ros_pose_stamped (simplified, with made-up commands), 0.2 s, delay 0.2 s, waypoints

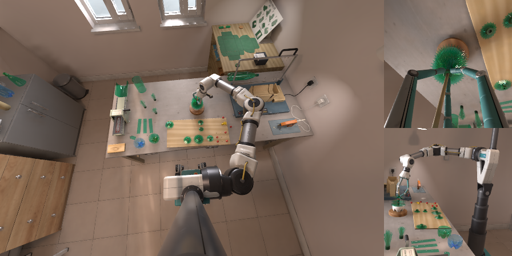R 709 -105 163, 24 13 -96, -53 85 -1, 18, tips 0 -14 199, 11 7 198, -17 9 200. Base. Camera 42 -11 1157, 37 -2 -93, -7 -100 0
pose: {position: {x: 0.7087, y: -0.1047, z: 0.1629}, orientation: {x: -0.273, y: 0.952, z: 0.032, w: 0.133}}
gripper: {position: 0.0182}
thumb: {thumb_x: 0.0000, thumb_y: -0.0142, thumb_z: 0.1992}
index: {index_x: 0.0112, index_y: 0.0072, index_z: 0.1981}
middle: {middle_x: -0.0167, middle_y: 0.0091, middle_z: 0.1995}
base: {forward: 0.0000, left: 0.0000, turn_left: 0.000}

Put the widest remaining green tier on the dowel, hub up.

pose: {position: {x: 0.7087, y: -0.1045, z: 0.1608}, orientation: {x: -0.273, y: 0.953, z: 0.032, w: 0.130}}
gripper: {position: 0.0251}
thumb: {thumb_x: 0.0000, thumb_y: -0.0187, thumb_z: 0.1992}
index: {index_x: 0.0153, index_y: 0.0091, index_z: 0.1982}
middle: {middle_x: -0.0200, middle_y: 0.0112, middle_z: 0.1996}
base: {forward: 0.0001, left: 0.0001, turn_left: 0.000}
